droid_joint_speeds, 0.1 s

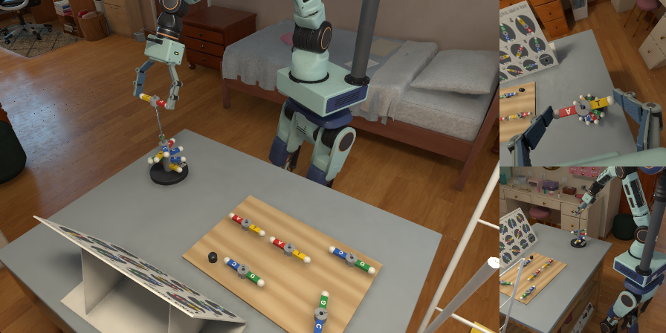R joints -22 24 -39 104 50 40 112, 617 -27 1125, 47 17 -87, 36 -93 1, 127. Torso joints 434. Base. Camera 892 942 1641, -42 -66 -63, -84 55 -2

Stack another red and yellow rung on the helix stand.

[0.03, 0.03, 0.05, 0.06, 0.09, -0.07, -0.09, 0.19, 0.000, 0.000, 0.000, 0.00]
